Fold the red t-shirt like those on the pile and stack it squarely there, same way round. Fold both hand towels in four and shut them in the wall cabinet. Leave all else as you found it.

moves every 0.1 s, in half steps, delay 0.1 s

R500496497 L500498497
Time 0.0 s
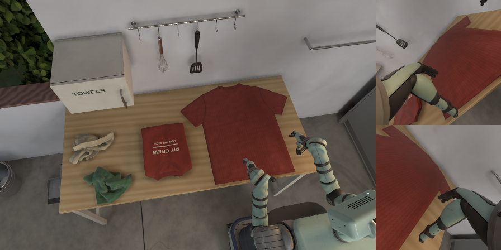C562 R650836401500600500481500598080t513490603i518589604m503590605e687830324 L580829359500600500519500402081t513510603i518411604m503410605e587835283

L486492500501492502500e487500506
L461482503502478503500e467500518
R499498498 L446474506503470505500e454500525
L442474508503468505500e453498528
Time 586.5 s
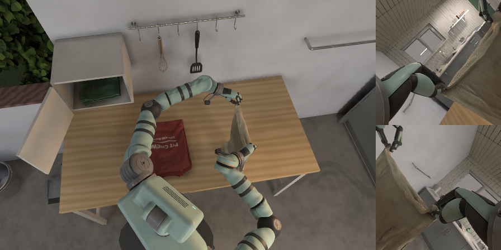C562 R573777365542586527572450548000t513535603i519545605m507544604e579765280 L562777429549587491415550516000t512463603i517455606m504457604e459751402

R534538496e517494483 L534536496502500503500
R537538497498500504500e516494484 L537536497t503482492i499516493m500505497
R535538498e512496486 L535536498502500503500t503479490i499518492m500506497
R530532498500500503500 L530532498t503476487i498520490m501507496
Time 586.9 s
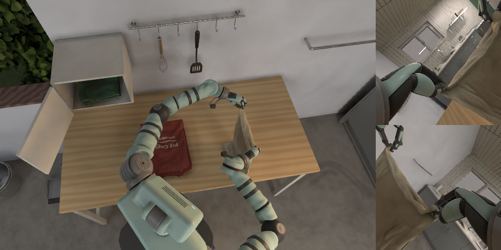C562 R581786365540588526573452548000t513535603i519545605m507544604e582764276 L570786429547588491414548517000t514463603i520456606m503456605e469755399

R518520497 L517518496501498502500t503473485i496521489m501509495
L504504495t504470482i496523487m501510494
R497496495 Lt503476487i497519490m500508496
L498494497500500500500t502483492i498515493m501505497
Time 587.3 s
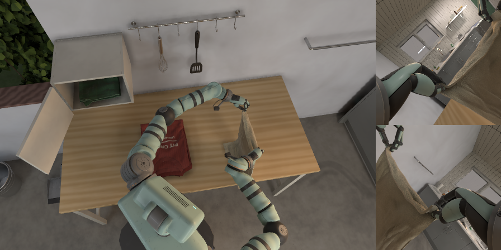C562 R583789365539588526574453548000t513535603i519545605m507544604e583764275 L573789429546588492413547517000t513463603i519456606m502457604e472756398

L498494497t501486494i498513494m502504498
hold
hold
Lt501486494i497513495
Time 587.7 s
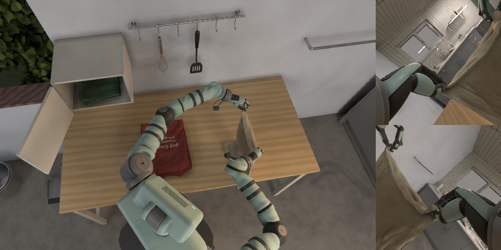C562 R583789365539588526574453548000t513535603i519545605m507544604e583764275 L573789429546588491413547516000t514463603i520456606m503457605e473756398

hold
hold
Li499513494
hold
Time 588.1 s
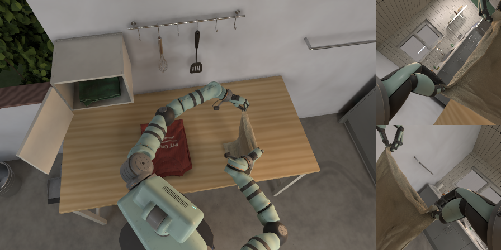C562 R583789365539588526574453548000t513535603i519545605m507544604e583764275 L573789429546588491413547516000t512463603i517455606m503457604e473756398

hold
hold
hold
hold
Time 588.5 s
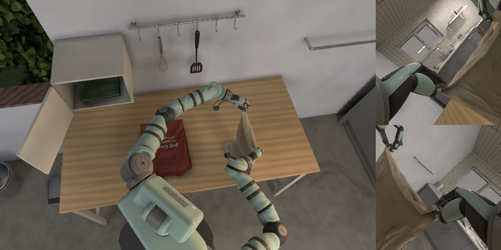C562 R583789365539588526574453548000t513535603i519545605m507544604e583764275 L573789429546588491413547516000t514463603i520455606m504457605e473756398

hold
hold
hold
hold
